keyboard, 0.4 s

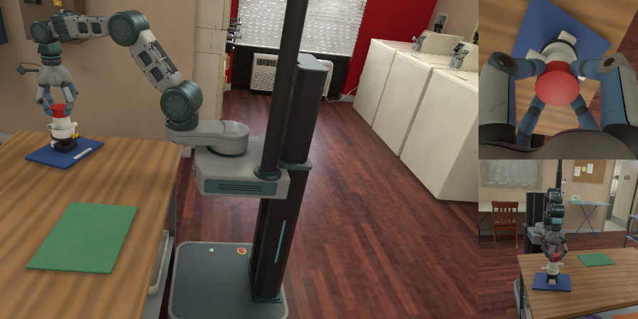R -592 494 1128, 1 100 -2, 52 1 86, 52, tips 0 -36 157, 35 0 157, 0 36 156, -37 0 157. Base. Camera 671, 5 49 87, 99 -11 0

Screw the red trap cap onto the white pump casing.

> d1 e41 l1 x14 thumb 1 -14 5 index 22 -1 10 middle 4 24 13 ring -25 -1 13
